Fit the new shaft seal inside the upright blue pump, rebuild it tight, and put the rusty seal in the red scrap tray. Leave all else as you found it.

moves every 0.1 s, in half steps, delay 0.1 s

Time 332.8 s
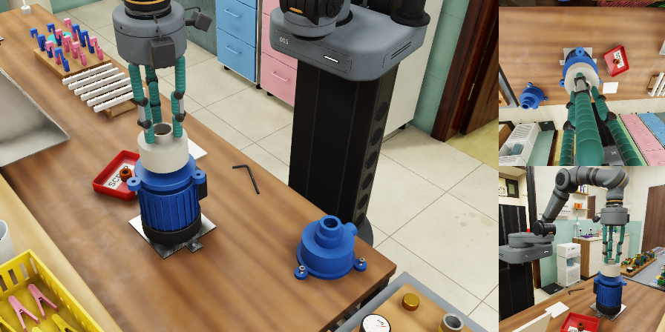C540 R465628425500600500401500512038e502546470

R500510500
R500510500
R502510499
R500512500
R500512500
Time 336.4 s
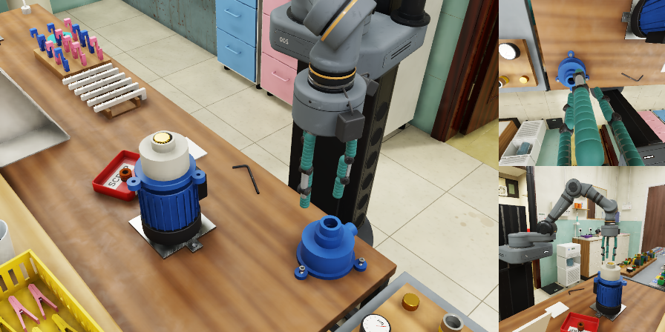C540 R533649409499600500401499511054e541547460

R528550493
R506538499
R497524499
R497512499
R500504500
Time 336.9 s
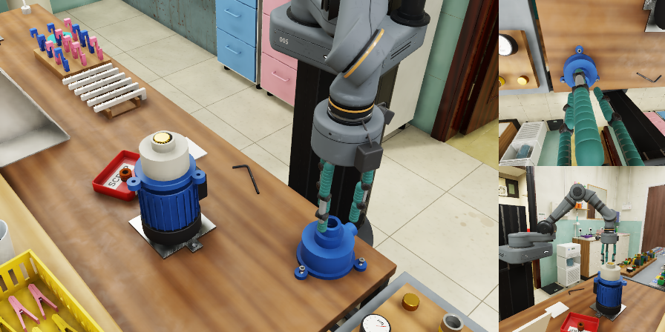C540 R536658408500600500401500511054e543550456

hold
R500500500
hold
R499504498
R497514499
R496522498
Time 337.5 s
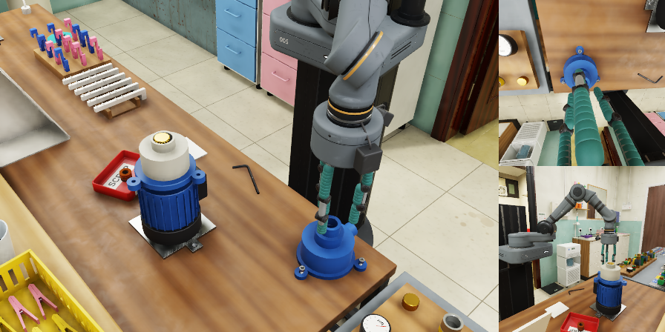C540 R536660408500600500401500511054e543551455

R497524499e504514491
R499520498
hold
R500502500
hold
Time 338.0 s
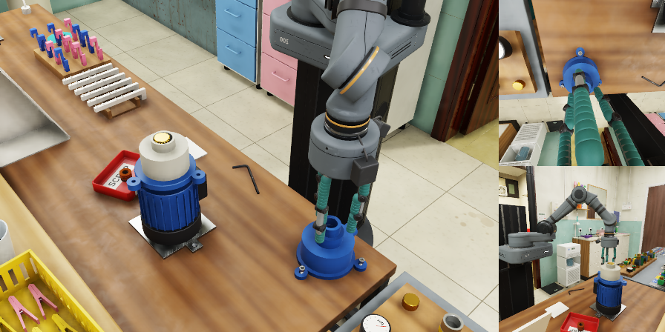C540 R536664407500600500401500511054e543553453

R500500500500500500472
hold
hold
hold
hold
